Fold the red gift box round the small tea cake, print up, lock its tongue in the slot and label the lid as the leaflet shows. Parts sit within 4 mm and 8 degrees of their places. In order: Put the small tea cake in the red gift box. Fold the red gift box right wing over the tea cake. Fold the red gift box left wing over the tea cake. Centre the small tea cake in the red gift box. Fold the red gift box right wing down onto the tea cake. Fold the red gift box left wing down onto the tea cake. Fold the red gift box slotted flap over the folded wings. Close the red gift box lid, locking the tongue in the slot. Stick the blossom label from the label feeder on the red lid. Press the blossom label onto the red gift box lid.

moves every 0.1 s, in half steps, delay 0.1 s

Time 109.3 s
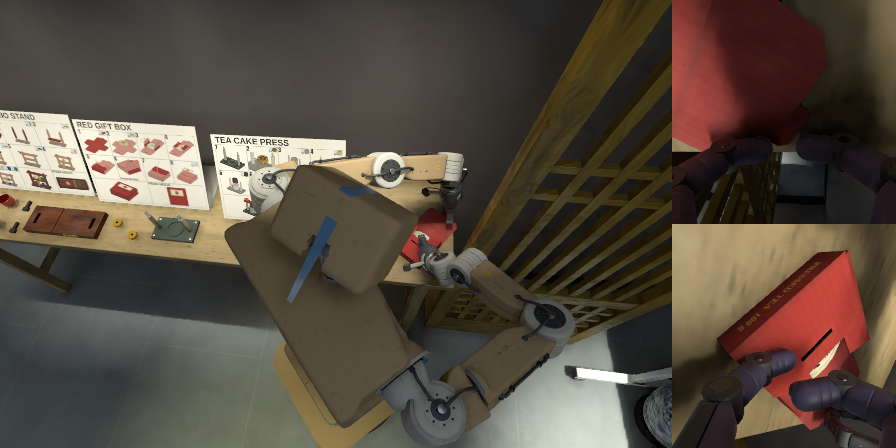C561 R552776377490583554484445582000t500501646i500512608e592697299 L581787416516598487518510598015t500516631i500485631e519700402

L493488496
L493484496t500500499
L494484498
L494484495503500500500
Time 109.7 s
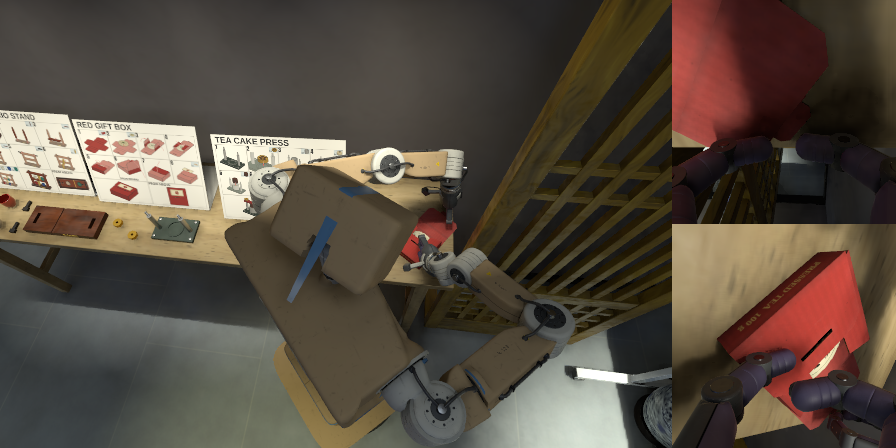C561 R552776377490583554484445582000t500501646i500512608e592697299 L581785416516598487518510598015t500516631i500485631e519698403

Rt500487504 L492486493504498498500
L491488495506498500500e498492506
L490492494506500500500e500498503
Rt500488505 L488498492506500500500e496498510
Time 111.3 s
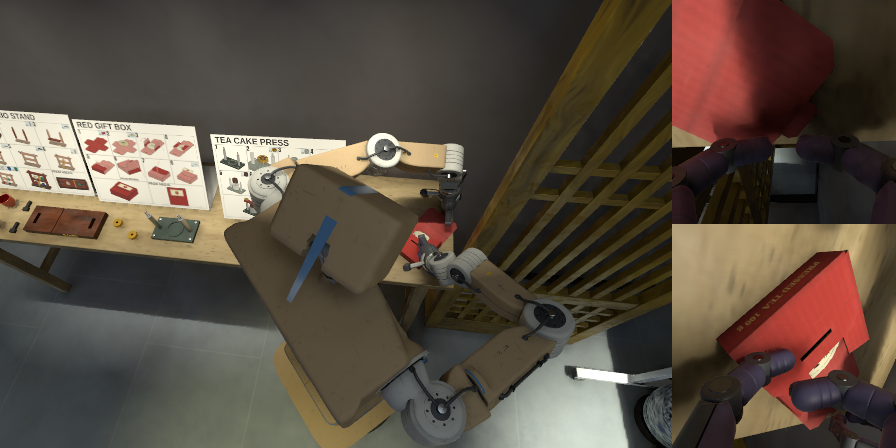C561 R552776377490583554484445582000t500500646i500512608e592696299 L580783415517598494517504599015t500516630i500485631e517694409

L494500498
L499508504493500502500
L507512514486500501500e519544438
L512506510487504500500e508546454
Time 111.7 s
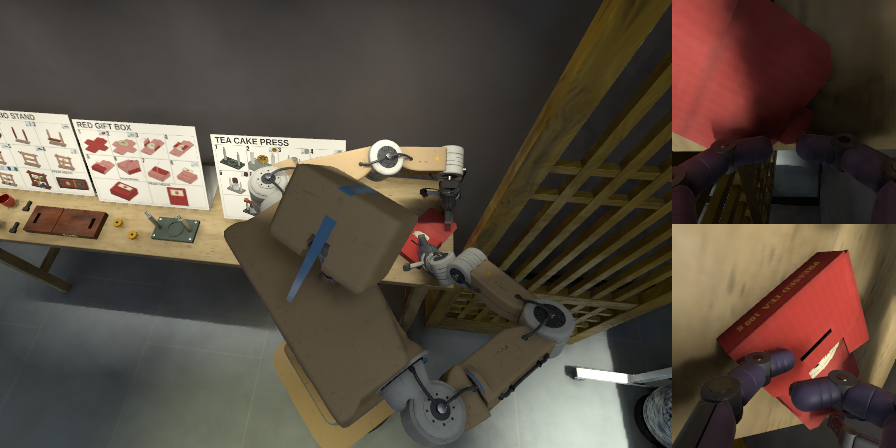C561 R552776377490583554484445582000t500500646i500512608e592696299 L580784415516598491516506598015t500516630i500485631e518696406

L504508501e499530483
L495512496497502500500e496518499
Le497510503
hold
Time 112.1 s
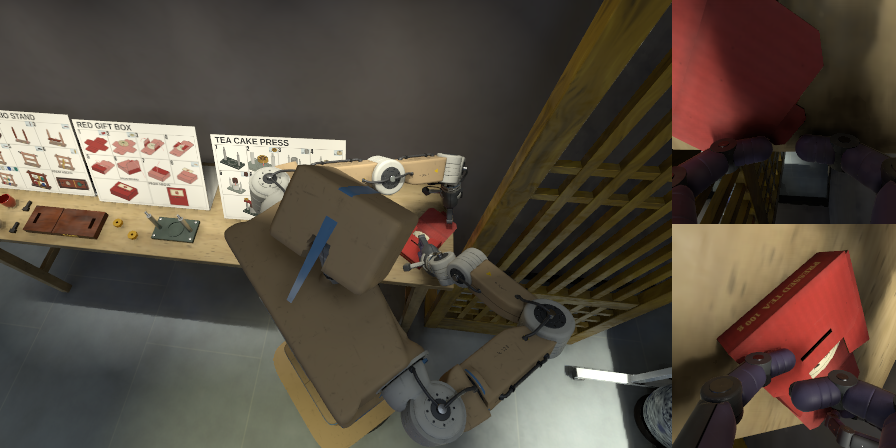C561 R552776377490583554484445582000t500500646i500512608e592696299 L582787416515598485519512597014t500515629i500485631e519702400

Lt500500501
hold
L493500496
L488498492e498492509
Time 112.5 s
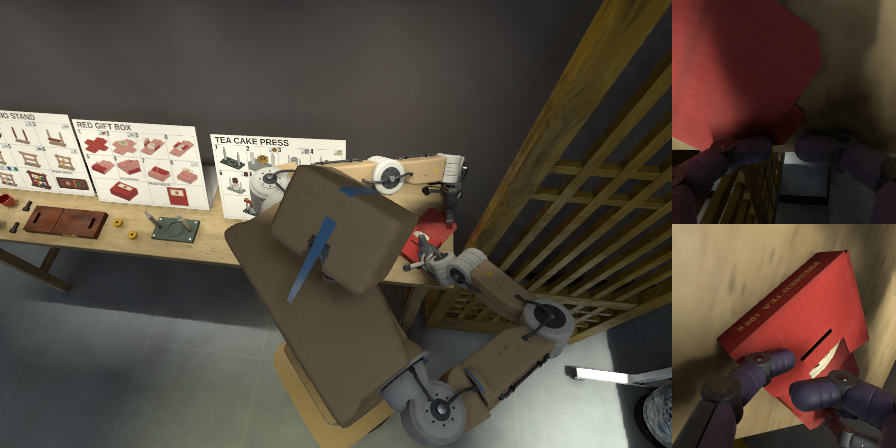C561 R552776377490583554484445582000t500500646i500512608e592697299 L582787417515598485518512597014t500515629i500485631e519703400

L487498491e500486513
L488498492502500501500e500486513
L491496492
L491494495t500501501
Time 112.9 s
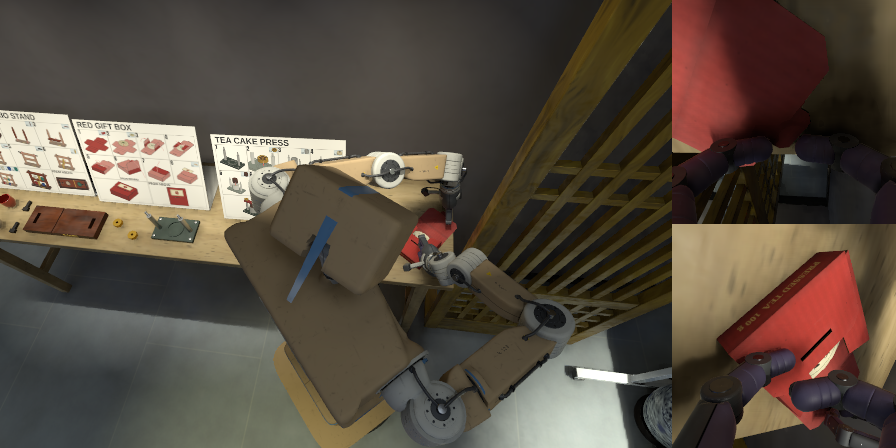C561 R552776377490583554484445582000t500500646i500512608e592696299 L581787416515598486519512598015t500516630i500485631e519700402

L493490496501498498500t500500501
L493486496
L493484496503500500500t500499500
L493484496504500501500t500498499
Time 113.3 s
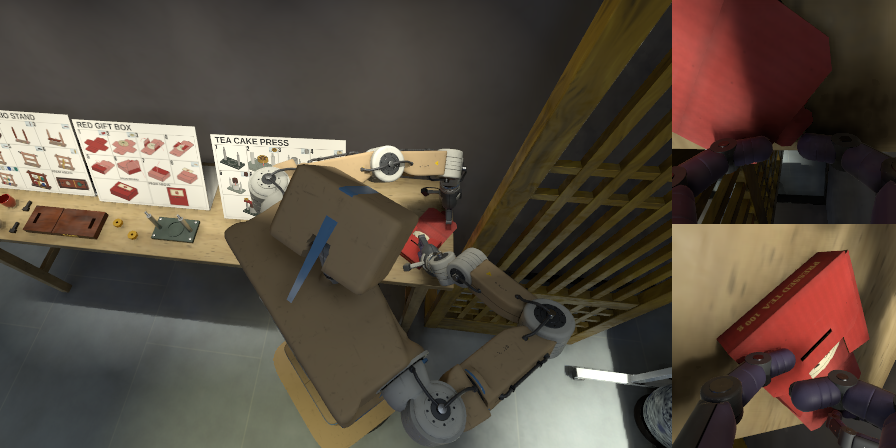C561 R552776377490583554484445582000t500500646i500512608e592696299 L581786415516598486518511598016t500517632i500485631e519697405

L492484493506498500500
L491486492t500498498
L490492494504500498500
L488500492507500498500t500497498
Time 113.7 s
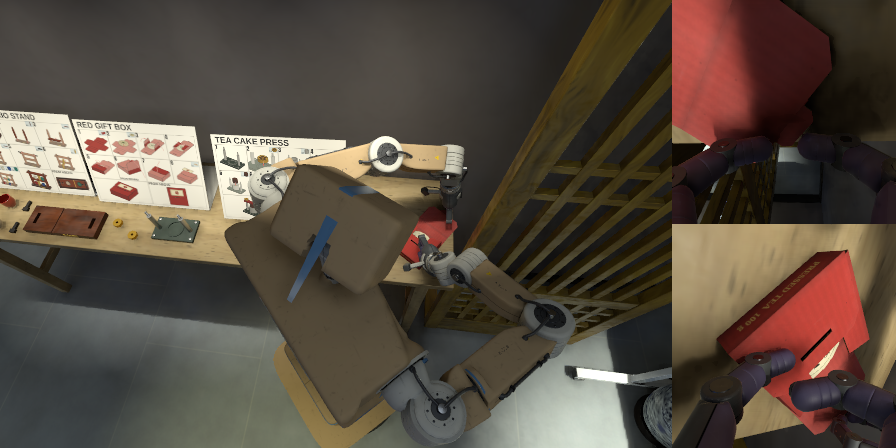C561 R552776377490583554484445582000t500500646i500512608e592696299 L580783415516598490517507598016t500518632i500485631e518694408

L489502491506498500500t500496498e499508502
Lt500495497
hold
Lt500494496
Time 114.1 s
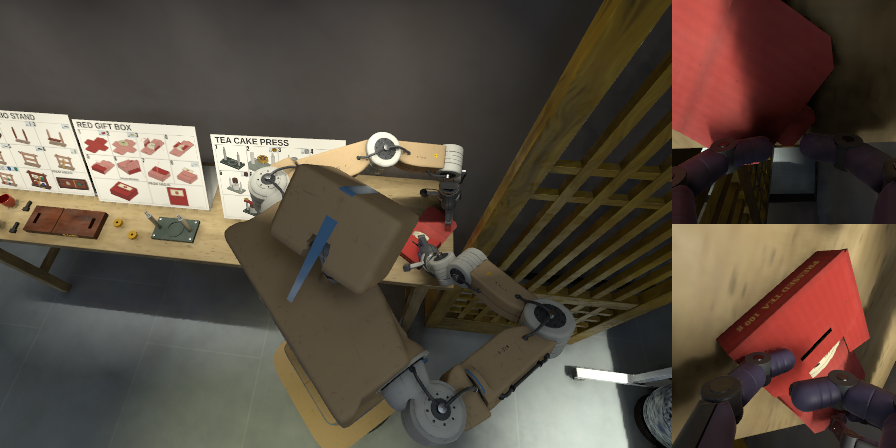C561 R552776377490583554484445582000t500500646i500512608e592696299 L580783415517598494517503599017t500519632i500485631e517694410

Lt500493496
L491502492504500501500
L489506491511498499500t500492496
L491506489515496497500
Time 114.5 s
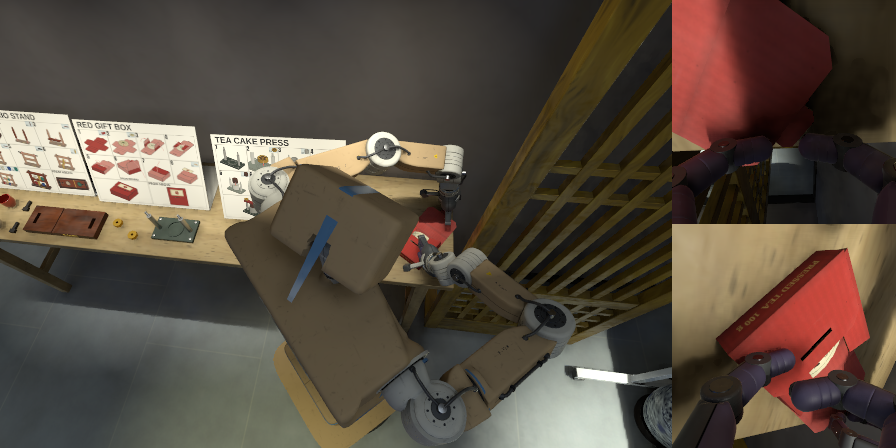C561 R552776377490583554484445582000t500500646i500512608e592696299 L579784415517598496517501599014t500515630i500485631e517694410

L494504495518496497500t500501501
L494502495515498497500t500504502
L494500495510498498500t500504502
hold
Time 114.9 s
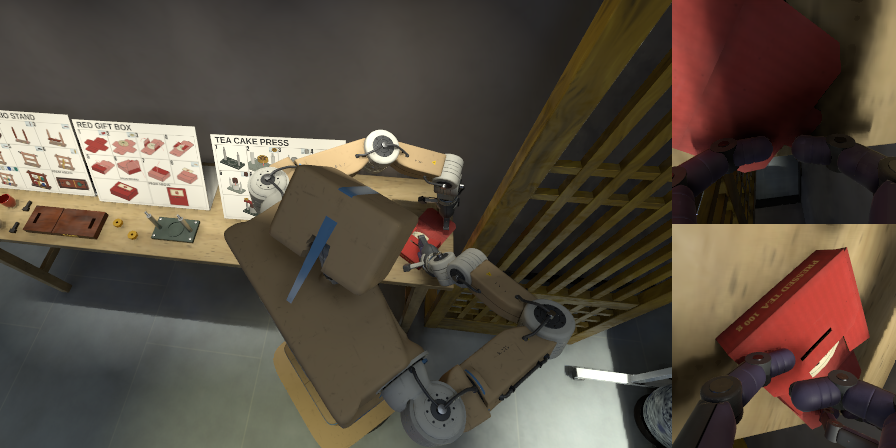C561 R552776377490583554484445582000t500500646i500512608e592696299 L578785414519598508514489598013t500514629i500485631e516693412

hold
hold
hold
hold
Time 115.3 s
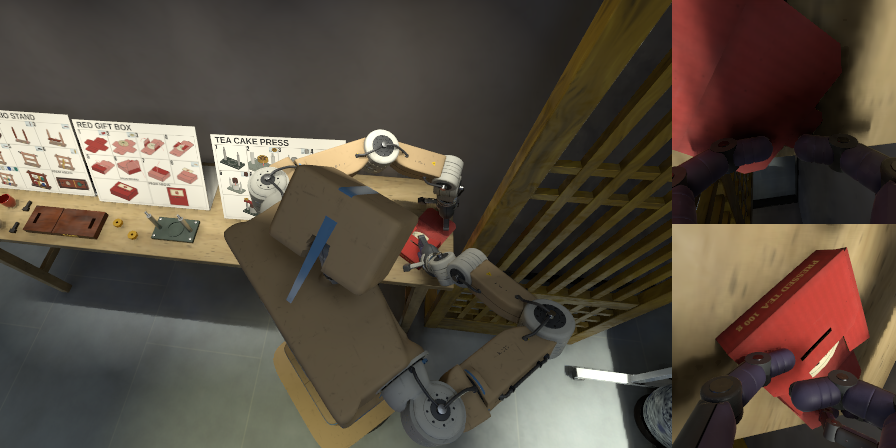C561 R552776377490583554484445582000t500500646i500512608e592696299 L578785414519598509514488598014t500515630i500485631e516693412

L497498500
hold
L498498499
L498498499
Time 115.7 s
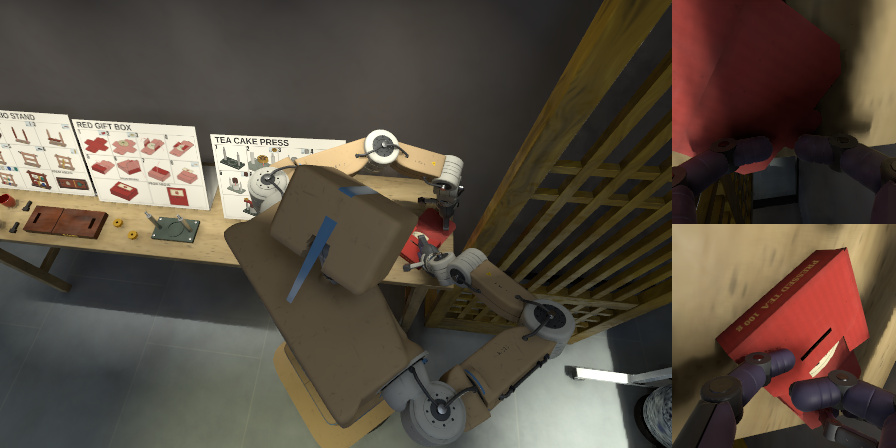C561 R552776377490583554484445582000t500500646i500512608e592696299 L578785414519598509514488598014t500515630i500485631e516693412

hold
L500496487497500497500t500505501i500496500
L507492464490502494500
L518492452485502493500t500503500
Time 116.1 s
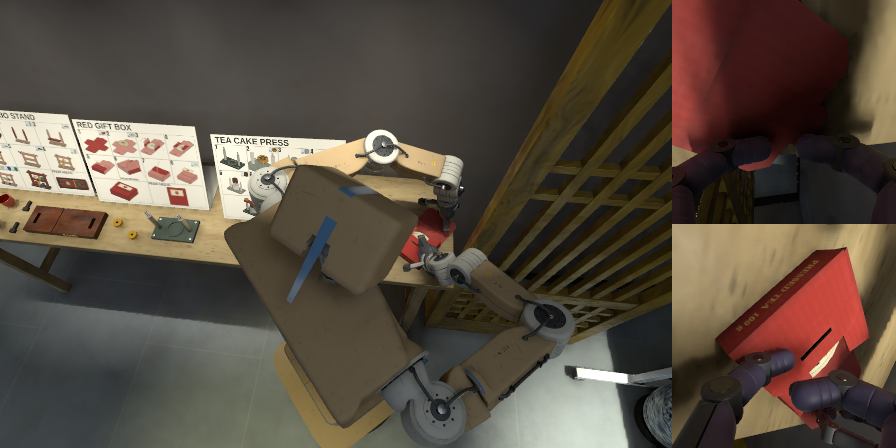C561 R552776377490583554484445582000t500500646i500512608e592696299 L579785412521598507514490599018t500518630i500483631e516693412

L531496452484502494500
L535502459487502494500
L532510466491502495500
L520520480494502498500
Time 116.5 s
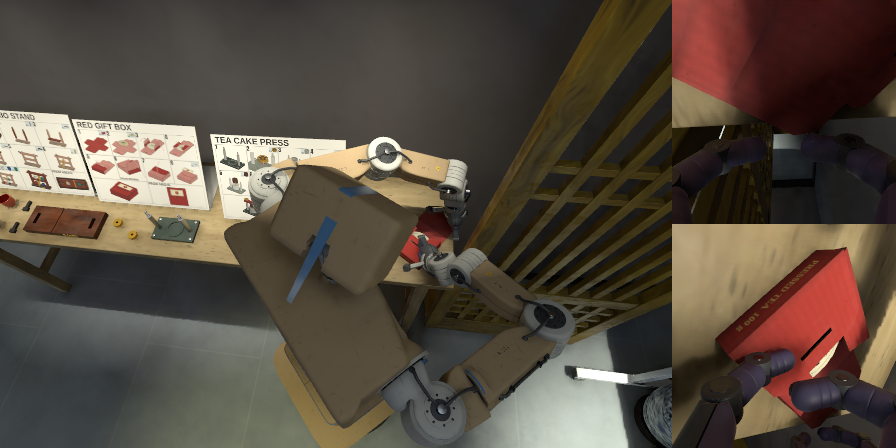C561 R552776377490583554484445582000t500500646i500512608e592696299 L586786402525597497515500599022t500519630i500481631e518695407

L508526491
L500522497
hold
L496498499
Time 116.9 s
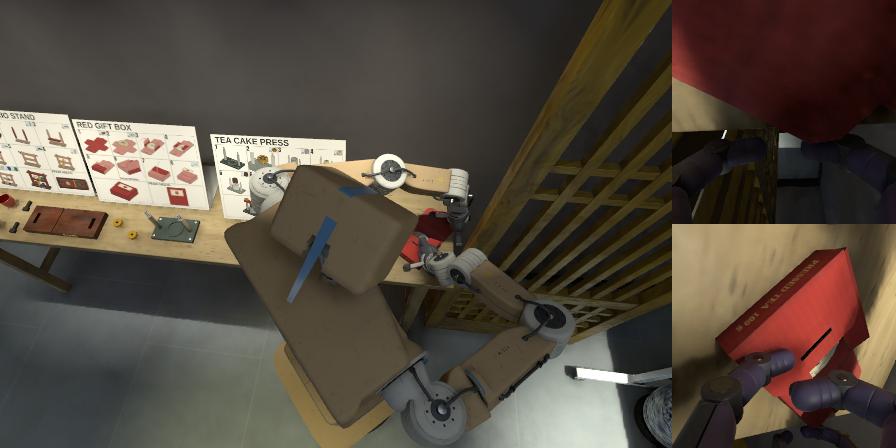C561 R552776377490583554484445582000t500500646i500512608e592696299 L589791400525597494516502599022t500519630i500481631e520701399

hold
hold
hold
hold
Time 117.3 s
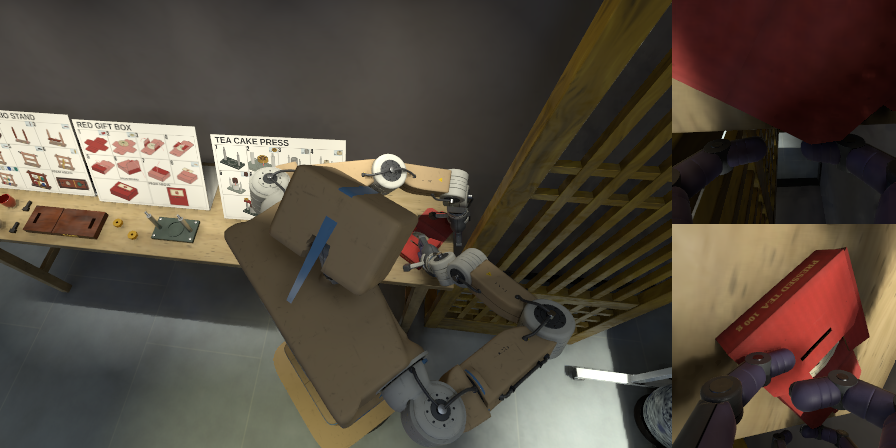C561 R552776377490583554484445582000t500500646i500512608e592696299 L589791400525597494516501599022t500519630i500481631e520701399

L494496500
hold
hold
hold
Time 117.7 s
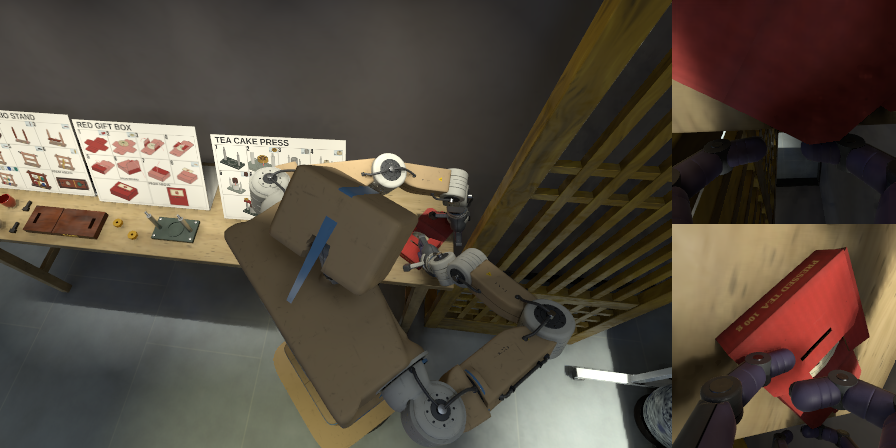C561 R552776377490583554484445582000t500500646i500512608e592696299 L588791400525597495516501599022t500519630i500481631e520701399

L487492500
Rt500489504 L482486500497500500500
L485476503494502500500
L487468502492502501500
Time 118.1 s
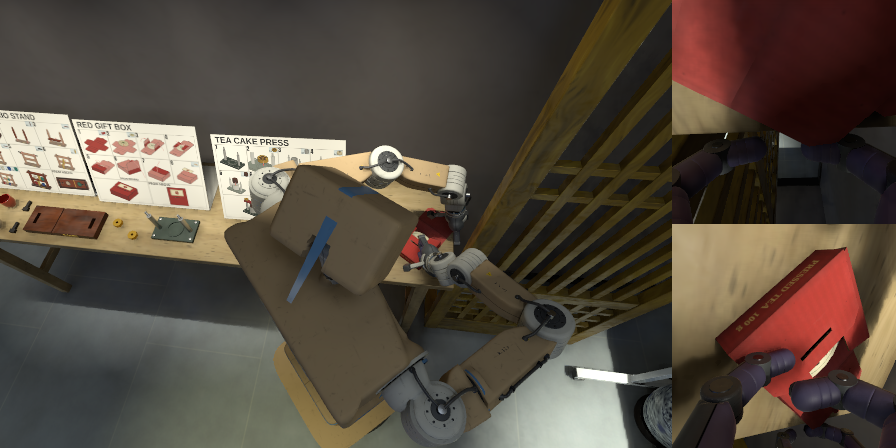C561 R552776377490583554484445582000t500500646i500512608e592696299 L587789400525597493516503599022t500519630i500481631e519699404

L483464504487504502500
L475464508487506502500
L471472515490510505500t500501500
L466482524493516505500
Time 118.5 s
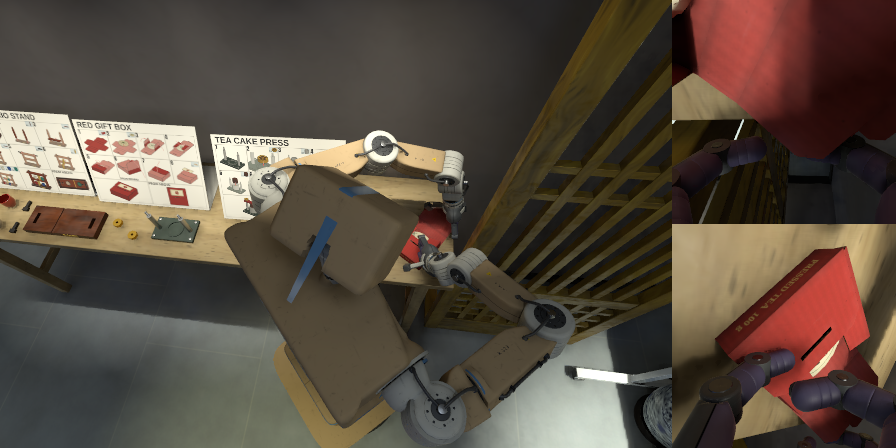C561 R552776377490583554484445582000t500500646i500512608e592696299 L583782402524596485520510597022t500519630i500481631e516695412

L462488528496522505500
Rt500489505 L465492531499524504500
L474492530500520503500t500499499
L482492527500516503500
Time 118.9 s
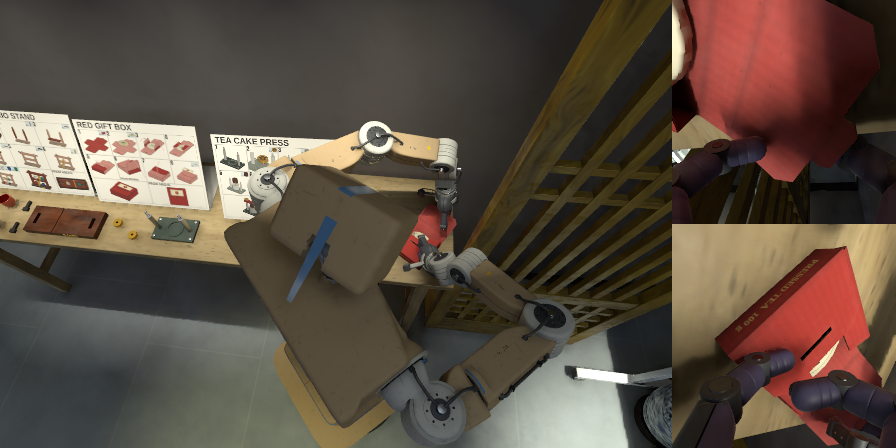C561 R552776377490583554484445582000t500500646i500512608e592696299 L576780408518596480535513593023t500521630i500481631e513692417

L490494515
hold
Lt500499500
hold
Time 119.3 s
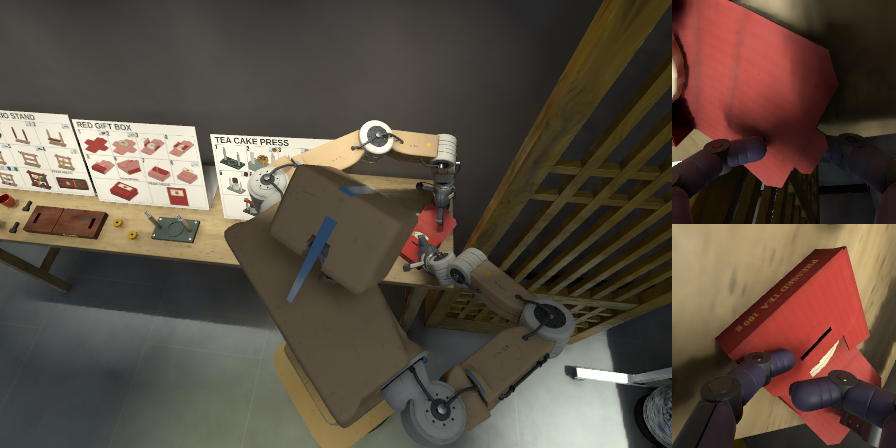C561 R552776377490583554484445582000t500500646i500512608e592696299 L575780411516596479539514591023t500520630i500481631e513691417

hold
hold
Lt500499499
hold
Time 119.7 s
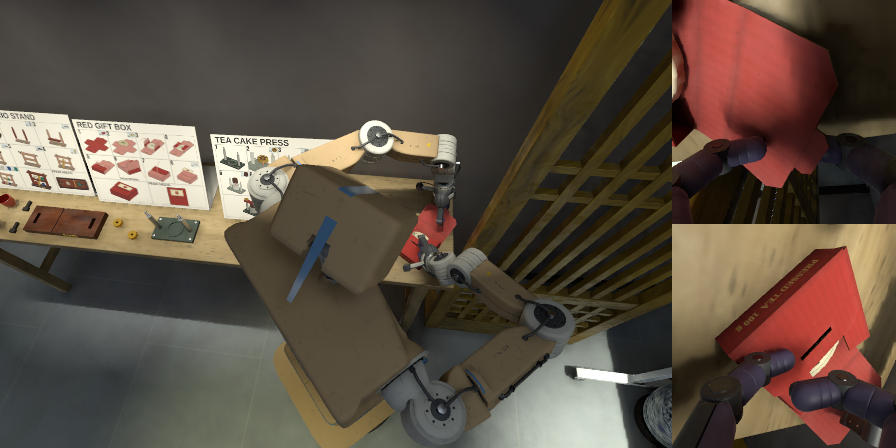C561 R552776377490583554484445582000t500500646i500512608e592696299 L575780411515596479539514591023t500520630i500481631e513691417

Rt500490505 L497498497
hold
Lt500499500
Rt500489504
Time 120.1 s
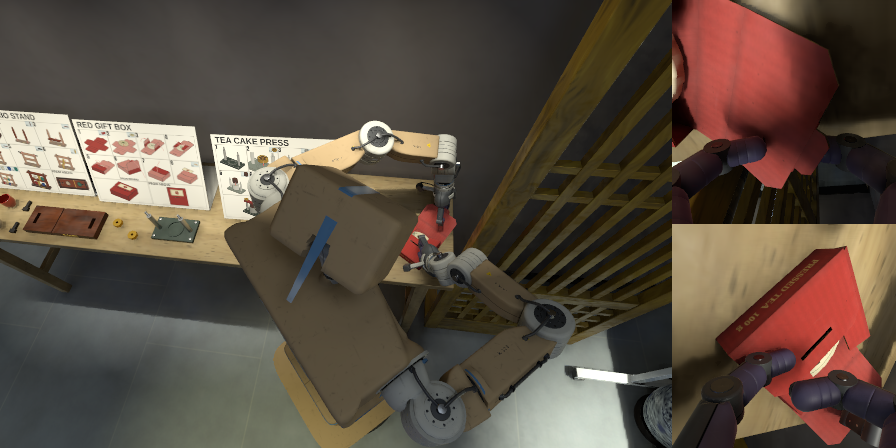C561 R552776377490583554484445582000t500500646i500512608e592696299 L575780411515596479539514591022t500519630i500481631e513691417

L497498500i500503499
L502496504502502501500t500495497i500510495
L505496507503500503500t500490495i500516491
L503498505t500489494i500516491
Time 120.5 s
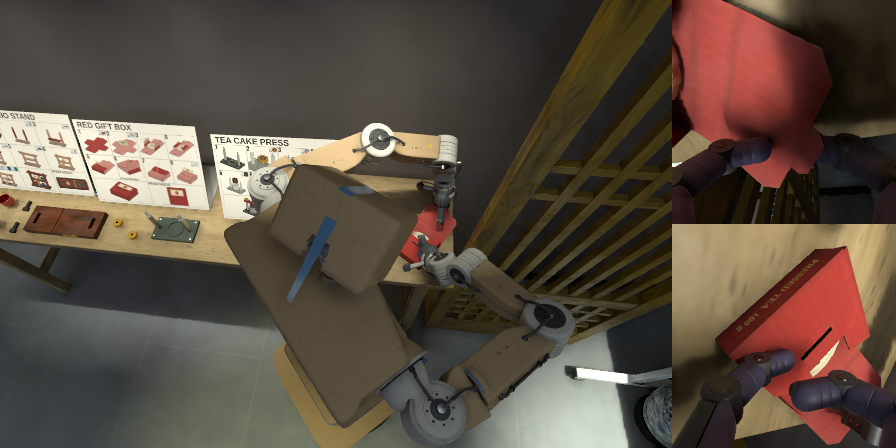C561 R552776377490583554484445582000t500500646i500512608e592696299 L576780412514597479540514591015t500517629i500486628e514692416

L502502504504500498500t500495497i500506498
L502506504504500498500t500497499i500499505
L502510504504498498500t500499499i500495507
L502510501505498497500t500500499i500496505
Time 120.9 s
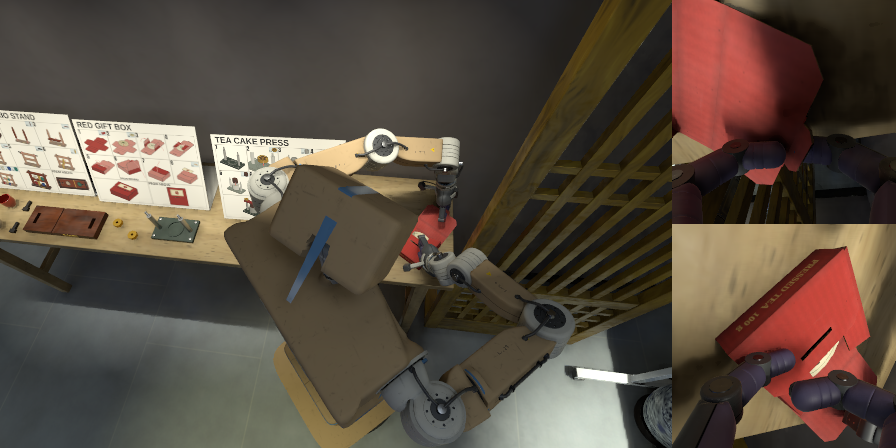C561 R552776377490583554484445582000t500500646i500512608e592696299 L577782414515597481539512591004t500514629i500493624e516693412

L500512500508500497500t500500499i500495504
L498514499511498496500t500500499
L497514497511496496500i500495504
L495512496512498495500i500495504
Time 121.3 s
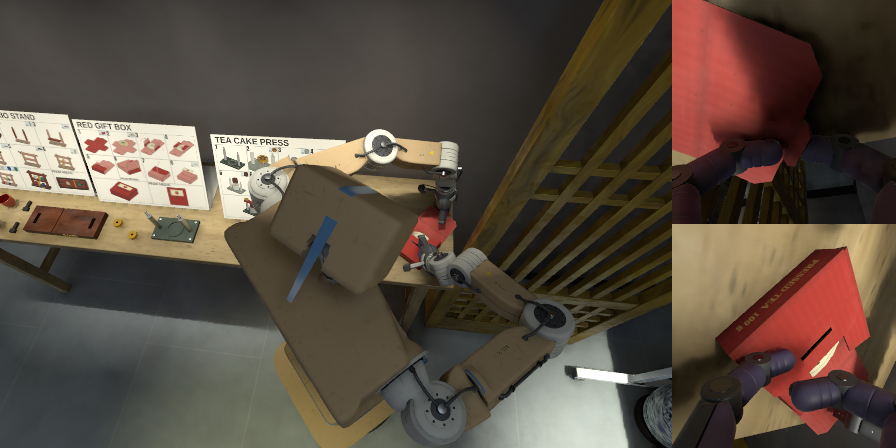C561 R552776377490583554484445582000t500500646i500512608e592696299 L578785414517598488538505592009t500516630i500491626e515694413

L495508496515496495500t500500499
L495502496517496493500i500495503
L497496495517496493500t500499500
L497494495518496492500
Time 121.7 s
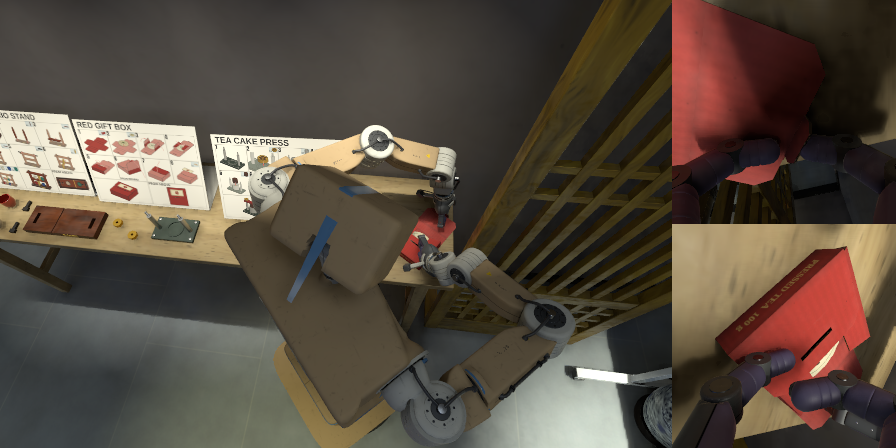C561 R552776377490583554484445582000t500500646i500512608e592696299 L578787415522598499536493593012t500518630i500489628e513694416

L497496495514498493500
L495496496
Lt500499499
Li500497502
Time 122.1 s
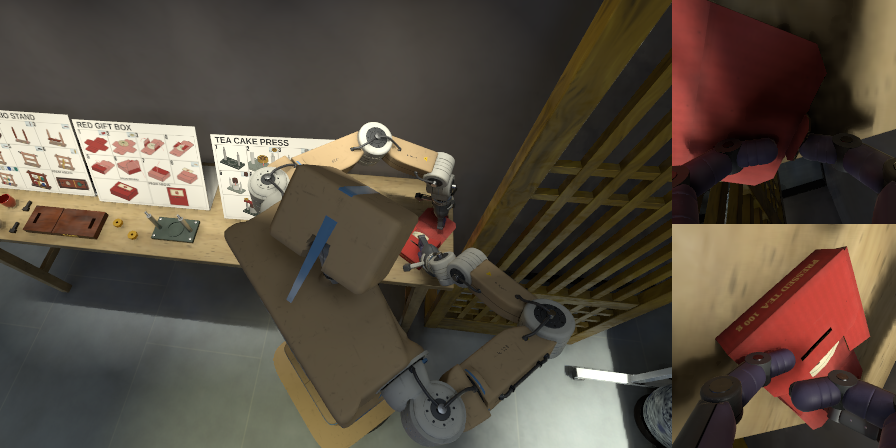C561 R552776377490583554484445582000t500500646i500512608e592696299 L578786414525597507534485593013t500518631i500488628e512694418

hold
hold
L495496493503500500500
L494496492
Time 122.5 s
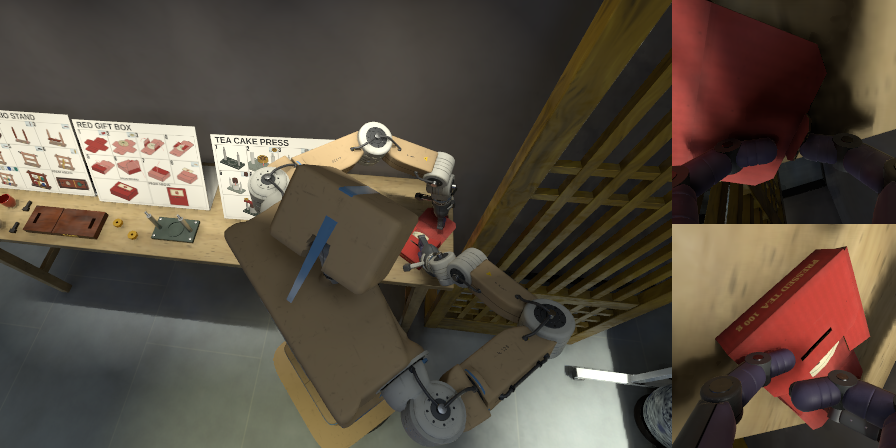C561 R552776377490583554484445582000t500500646i500512608e592696299 L577786414525597507534485593014t500518631i500488628e512693418

L491496492500500500500
L491496492497500500500
L491496492497500500500
L491498492497500500500
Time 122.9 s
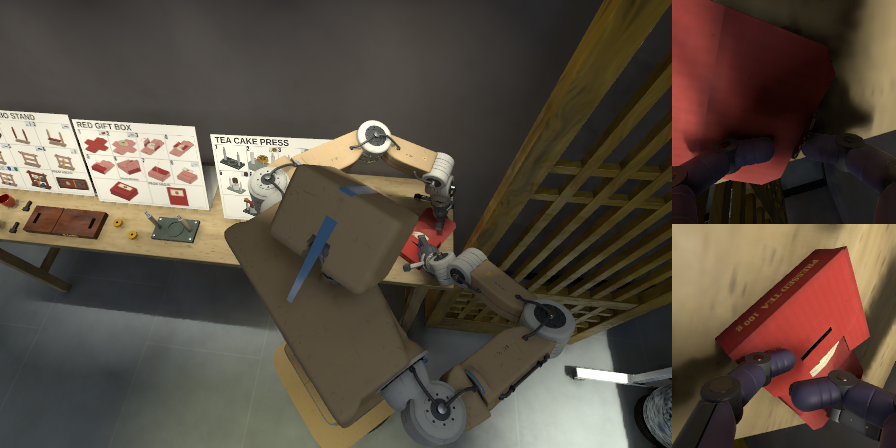C561 R552776377490583554484445582000t500500646i500512608e592696299 L576786413525597506534485593018t500520632i500486630e512693419

L491498492t500496498i500498501
L491498492499500502500t500495497
Lt500493496
Lt500492496
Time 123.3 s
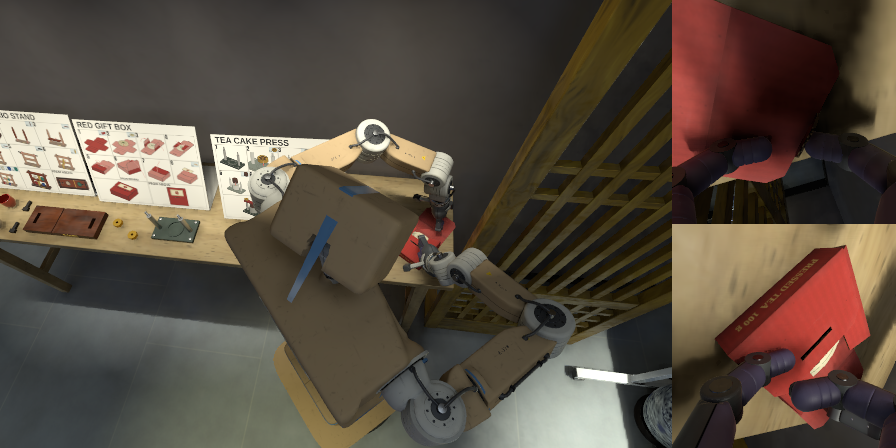C561 R552776377490584554484445582000t500500646i500512608e592696299 L576785413525597506534486593021t500522633i500484631e511693420

Lt500491495
L495500493t500490495
Lt500489494
Lt500489494
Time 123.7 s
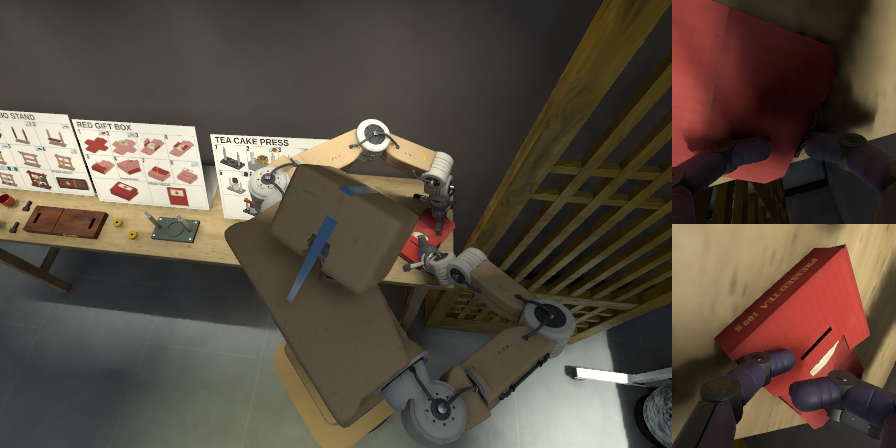C561 R552776377490584554484445582000t500500646i500512608e592696299 L576785413525597505534486593021t500521632i500484630e511693420

Lt500488493
Lt500488493
L492500491t500488492
L491500489t500487492
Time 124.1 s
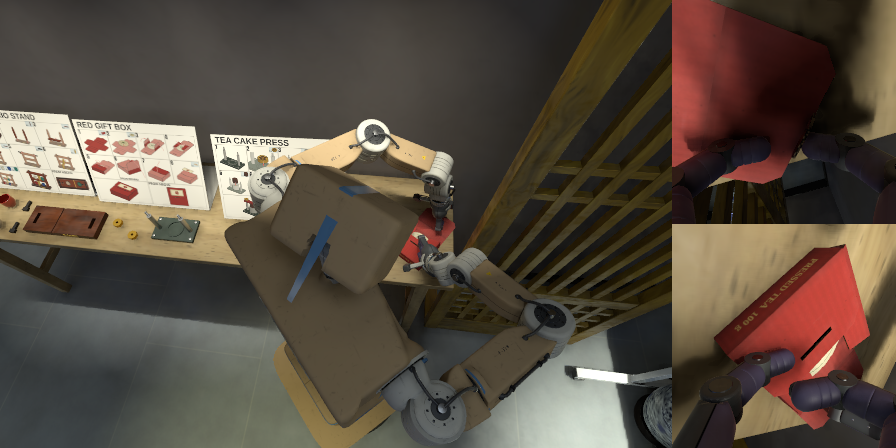C561 R552776377490584554484445582000t500500646i500512608e592696299 L576785413525597505534486593020t500520632i500484630e511693420

L492500488497502503500
L494500489t500489493
Lt500501501
Rt500491504 Lt500508505
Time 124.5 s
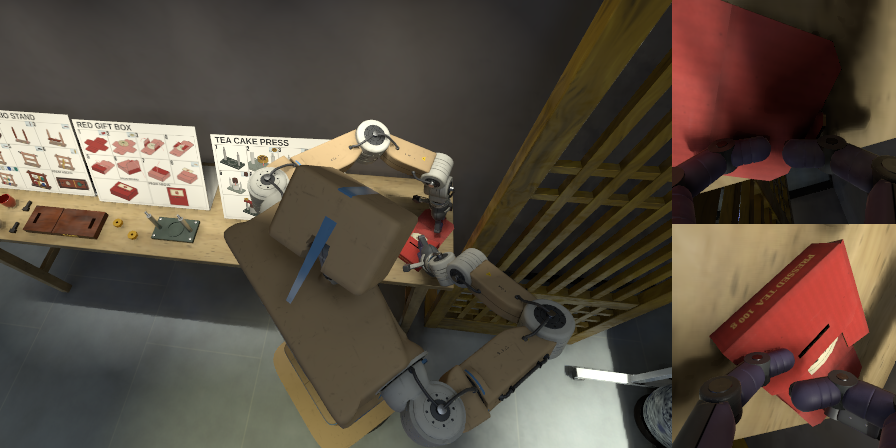C561 R552776376490584554484445582000t500499646i500512608e592696299 L575786411523597504535488593007t500507624i500484631e511693420

Lt500509506
hold
L497498500498500499500
hold
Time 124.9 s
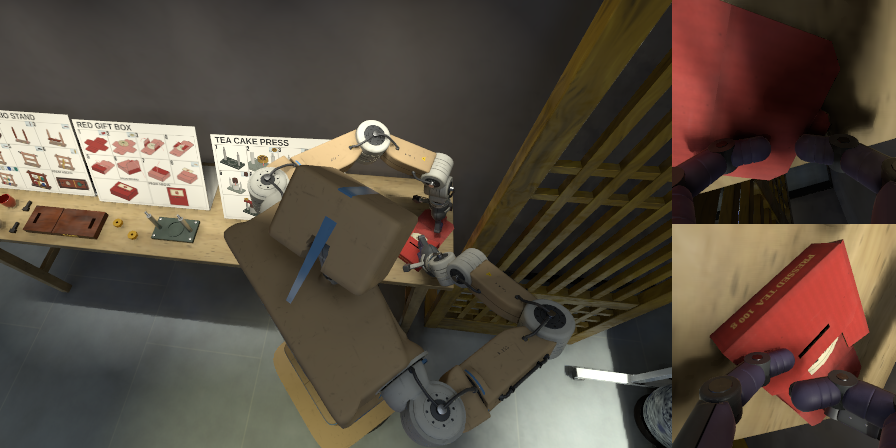C561 R552776376490584554484445582000t500500646i500512608e592696299 L575786411524597504535488593016t500516630i500484631e511693420

hold
hold
Rt500492504
L500496500
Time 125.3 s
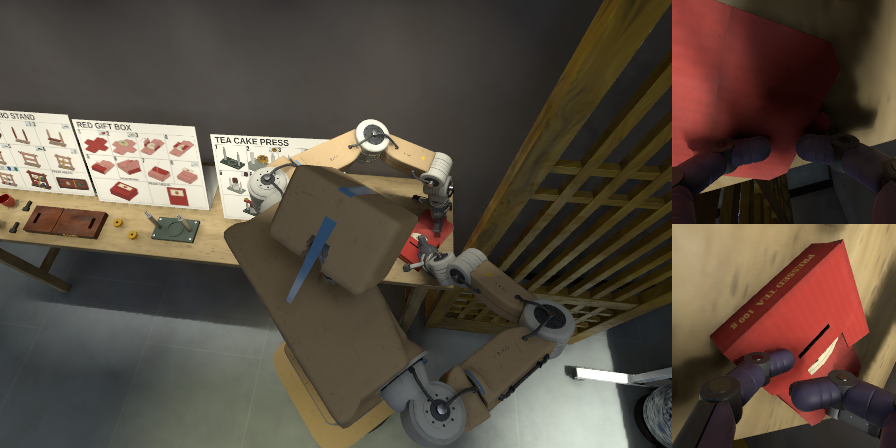C561 R552776376490584554484445582000t500500646i500512608e592696299 L575786411524597503535488593016t500516630i500484631e511693420

hold
L500498500
hold
hold
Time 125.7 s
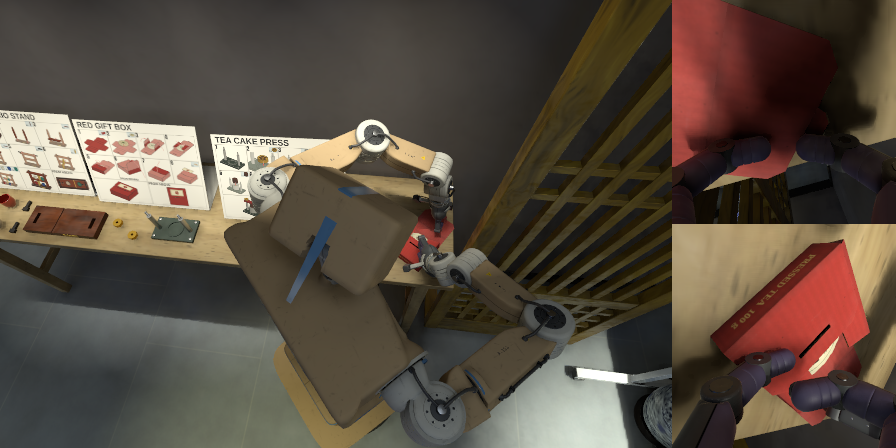C561 R552776376490584554484445582000t500500646i500512608e592696299 L575786411524597503535488593016t500516630i500484631e511693420

hold
L497486503500500503500
L496478507502502507500
L497482516503506515500
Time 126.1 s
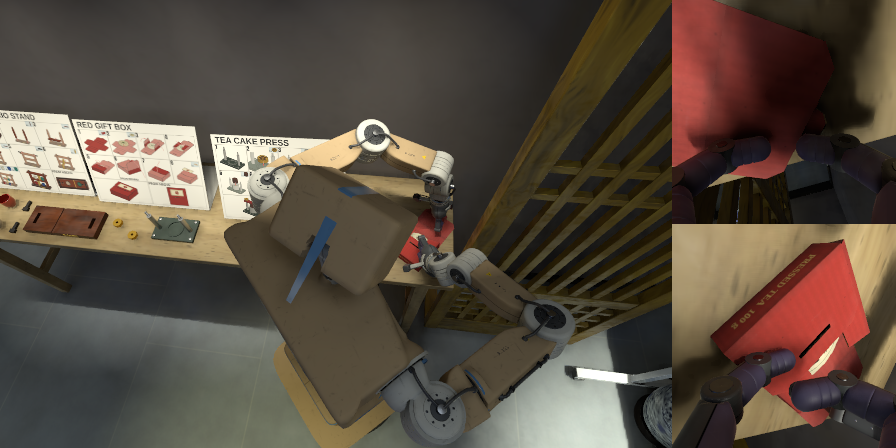C561 R552776376490584554484445582000t500500646i500512608e592696299 L575784412522597504535488593016t500516630i500484631e511693420

L496488523503508521500
L498490514503504515500
L497494503
hold
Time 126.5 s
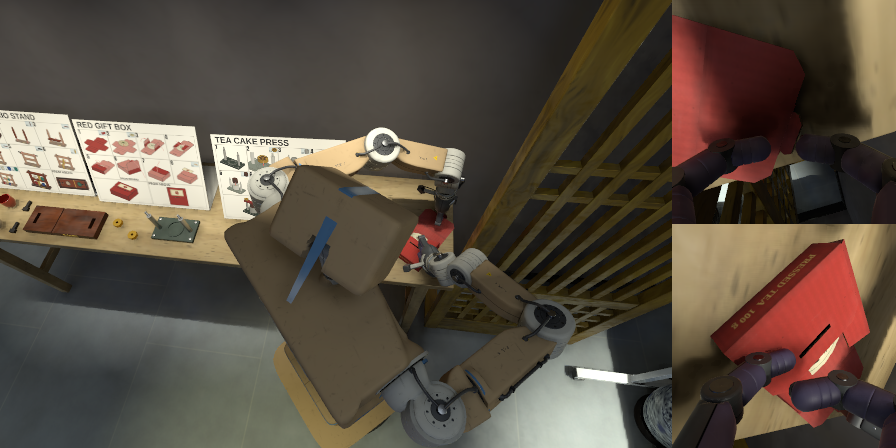C561 R552776376490584554484445582000t500500646i500512608e592696299 L575782415512599504540491591016t500516630i500484631e516691412

hold
hold
hold
hold
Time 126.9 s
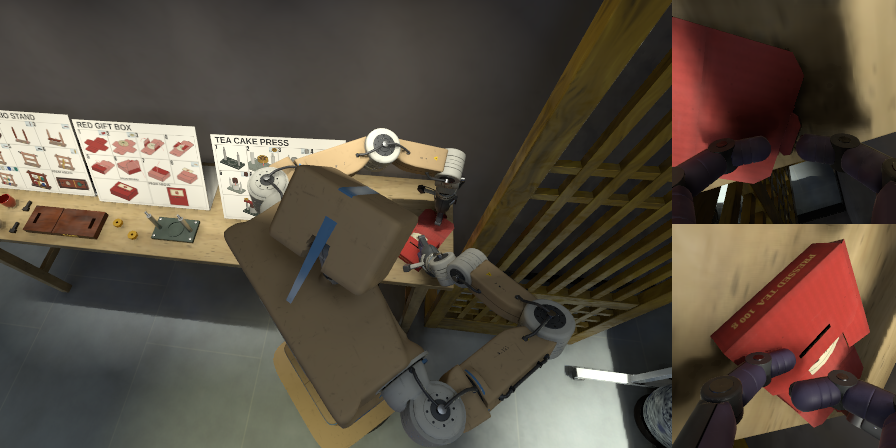C561 R552776376490584554484445582000t500500646i500512608e592696299 L574782416511599505540491591016t500516630i500484631e517691411

hold
hold
Rt500491504 L506504500498504499500
L513508500498508499500
